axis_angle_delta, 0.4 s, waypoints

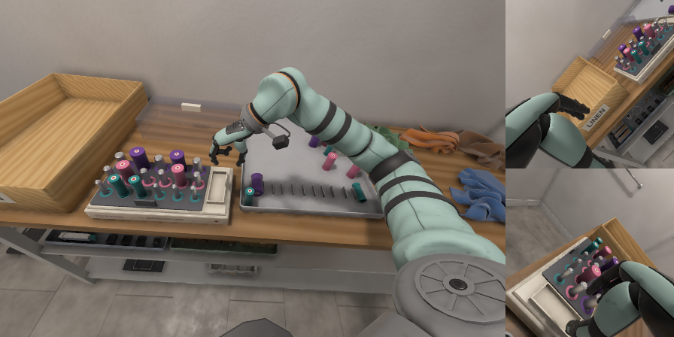R 486 -162 957, 1 1 -100, 43 90 2, 26, tips 13 12 104, 13 66 105, 5 37 62. L 439 431 1094, 0 0 -100, -87 50 0, 81, tips 13 10 103, 18 -89 104, 3 -90 105. Base. Head -27 37. Camera 176 -39 1299, 58 -36 -73, -44 -89 9

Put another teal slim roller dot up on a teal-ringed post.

right position: -3.9 -4.7 -3.9; rotation: -0.09 0.19 0.98 4.3; gripper: 2.7; thumb: 0.0 0.0 0.0; middle: 0.0 0.0 0.0
left position: 0.0 0.0 0.0
base: 0.0 0.0 0.0
